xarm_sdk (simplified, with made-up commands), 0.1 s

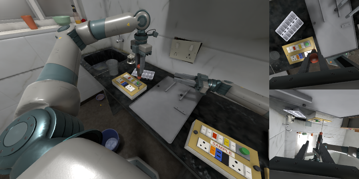R 656 77 1036, -17 98 0, -98 -17 0, 46. L 556 291 1066, 0 0 -100, -37 -93 0, 29. Base. Camera 123 45 1388, 59 39 -71, 55 -84 0
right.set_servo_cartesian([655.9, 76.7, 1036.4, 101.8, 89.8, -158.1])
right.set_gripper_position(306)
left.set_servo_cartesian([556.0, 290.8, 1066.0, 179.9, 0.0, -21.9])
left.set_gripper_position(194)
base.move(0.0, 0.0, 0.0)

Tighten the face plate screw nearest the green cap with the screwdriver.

right.set_servo_cartesian([656.2, 77.0, 1036.3, 86.6, 89.9, -173.4])
right.set_gripper_position(308)
left.set_servo_cartesian([556.3, 291.1, 1065.4, 179.8, 0.0, -20.5])
left.set_gripper_position(128)
base.move(-0.1, 0.0, 0.0)
